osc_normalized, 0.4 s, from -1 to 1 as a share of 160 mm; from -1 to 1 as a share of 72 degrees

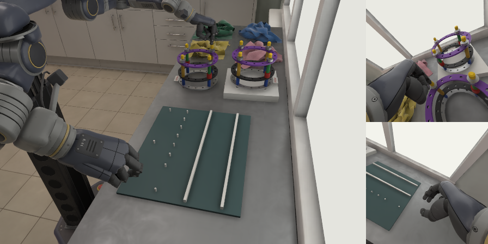R 376 -454 231, 3 34 -94, 100 -9 0, 24, tips 15 27 125, 24 66 125, 7 67 125, -10 40 66, -22 39 60. L 559 346 167, 24 -4 -97, -95 -22 -23, 0, tips 21 -44 80, 17 -47 124, 6 -44 74, -10 -40 66, -22 -39 60. Base. Camera 548 -823 641, -9 78 -62, 100 8 -4

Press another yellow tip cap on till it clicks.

[0.000, 0.000, 0.000, 0.000, 0.000, 0.000, 0.49, 0.000, 0.000, 0.000, 0.000, 0.000, 0.000, 0.000, 0.000, 0.000, 0.000, 0.000, 0.000, 0.000, 0.000, 0.000, 0.002, -0.004, 0.067, 0.000, 0.000, 0.000, 1.00, 0.000, 0.000, 0.000, -0.001, -0.006, 0.002, 0.000, 0.000, 0.000, 0.000, 0.000, 0.000, 0.000, 0.000, 0.000, 0.000, 0.000, 0.000]
